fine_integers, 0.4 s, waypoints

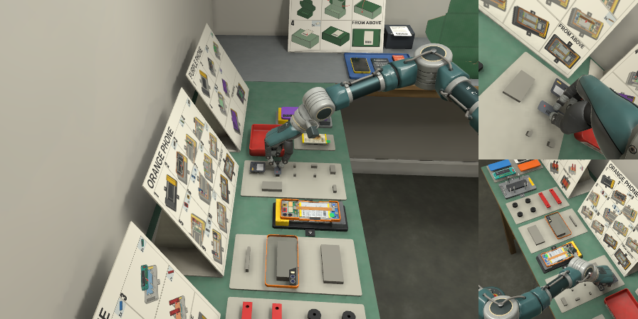R 641 -232 23, 0 0 -100, 97 25 0, 0, tips 15 37 124, 16 56 125, 6 44 69, -10 40 61, -21 40 55. Base. Camera 379 825 833, 27 -76 -59, -94 -33 -2
64078,-23210,2343,19241,24797,-48,0,1546,3680,12354,1610,5641,12461,607,4355,6892,-974,3984,6114,-2119,3952,5535,0,0,0

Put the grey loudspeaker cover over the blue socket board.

63577,-22774,3791,19239,24806,-80,0,1594,4531,12057,1691,4877,12237,611,4367,6413,-971,4091,5757,-2139,4103,5208,0,0,-2
